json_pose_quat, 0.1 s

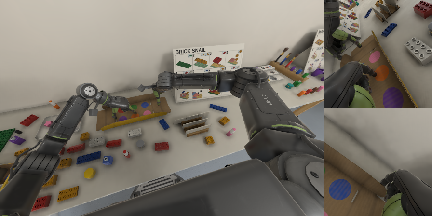R 550 -108 34, 0 2 -100, 100 3 0, 49, tips 15 2 124, 15 91 126, 6 43 74, -10 40 66, -22 39 60. L 487 87 13, 0 -1 -100, -4 100 -1, 68, tips 16 10 122, 15 -102 125, 6 -43 75, -10 -40 67, -21 -39 60. Base. Head -15 51. Camera 92 -20 514, 61 -16 -78, -26 -97 0
{"right": {"position": [0.550, -0.108, 0.034], "rotation": [0.006, -0.695, -0.719, -0.006], "gripper": 0.049, "thumb": [0.015, 0.002, 0.124], "index": [0.015, 0.091, 0.126], "middle": [0.006, 0.043, 0.074], "ring": [-0.010, 0.040, 0.066], "little": [-0.022, 0.039, 0.060]}, "left": {"position": [0.487, 0.087, 0.013], "rotation": [0.001, -0.018, 1.000, -0.003], "gripper": 0.068, "thumb": [0.016, 0.010, 0.122], "index": [0.015, -0.102, 0.125], "middle": [0.006, -0.043, 0.075], "ring": [-0.010, -0.040, 0.067], "little": [-0.021, -0.039, 0.060]}, "base": [0.000, 0.000, 0.000], "head": [-0.264, 0.894]}

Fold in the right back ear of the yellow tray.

{"right": {"position": [0.522, -0.100, 0.032], "rotation": [0.002, -0.694, -0.719, -0.006], "little": [-0.021, 0.038, 0.059]}, "left": {"position": [0.487, 0.090, -0.003], "rotation": [-0.002, -0.021, 1.000, 0.018], "gripper": 0.053, "thumb": [0.013, 0.007, 0.122], "index": [0.013, -0.091, 0.126], "middle": [0.007, -0.043, 0.075], "ring": [-0.010, -0.040, 0.066]}}
